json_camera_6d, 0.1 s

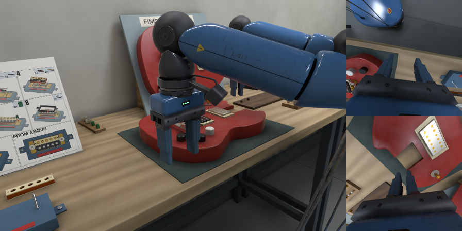R 232 -84 897, 4 94 34, -99 8 -9, 16. L 13 72 495, 5 94 35, -81 24 -53, 55. Base. Camera 340, -5 -94 -35
{"right": {"position": [0.232, -0.084, 0.897], "rotation": [0.114, 0.337, -0.935, -0.993, 0.076, -0.094], "gripper": 0.016}, "left": {"position": [0.013, 0.072, 0.495], "rotation": [0.584, 0.255, -0.771, -0.810, 0.239, -0.535], "gripper": 0.055}, "base": [0.000, 0.000, 0.000]}

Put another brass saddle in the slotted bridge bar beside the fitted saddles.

{"right": {"position": [0.274, -0.099, 0.929], "rotation": [0.013, 0.346, -0.938, -0.999, 0.052, 0.005], "gripper": 0.016}, "left": {"position": [0.013, 0.072, 0.495], "rotation": [0.584, 0.255, -0.771, -0.810, 0.239, -0.535], "gripper": 0.055}, "base": [0.000, 0.000, 0.000]}
